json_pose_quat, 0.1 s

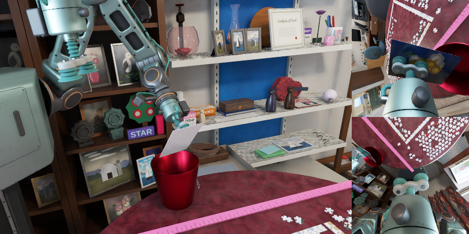R 455 7 445, 3 5 -100, 29 -96 -4, 40. L 492 264 239, 65 -42 -63, -54 34 -77, 0. Camera 761 -249 504, -46 82 -34, 88 47 -6
{"right": {"position": [0.455, 0.007, 0.445], "rotation": [0.023, -0.989, -0.146, -0.017], "gripper": 0.040}, "left": {"position": [0.492, 0.264, 0.239], "rotation": [0.204, -0.436, 0.792, -0.376], "gripper": 0.000}}

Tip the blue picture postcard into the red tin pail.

{"left": {"position": [0.489, 0.266, 0.228], "rotation": [0.219, -0.428, 0.781, -0.399]}}
